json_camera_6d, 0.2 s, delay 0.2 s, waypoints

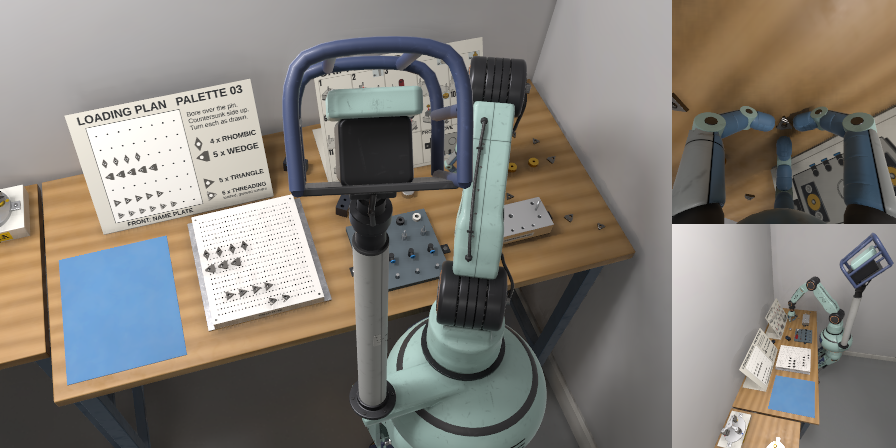R 338 -129 1777, 0 56 83, -59 -67 45, 24, tips 0 -20 132, 17 10 133, -17 10 133. Base. Camera 1409, -1 -56 -83
{"arm": {"position": [0.338, -0.129, 1.777], "rotation": [-0.809, 0.488, -0.327, -0.588, -0.669, 0.455], "gripper": 0.024, "thumb": [0.000, -0.020, 0.132], "index": [0.017, 0.010, 0.133], "middle": [-0.017, 0.010, 0.133]}, "base": [0.000, 0.000, 0.000]}

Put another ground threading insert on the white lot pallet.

{"arm": {"position": [0.338, -0.123, 1.785], "rotation": [-0.829, 0.465, -0.310, -0.559, -0.686, 0.466], "gripper": 0.007, "thumb": [0.000, -0.012, 0.132], "index": [0.009, 0.006, 0.133], "middle": [-0.009, 0.006, 0.133]}, "base": [0.000, 0.000, 0.000]}
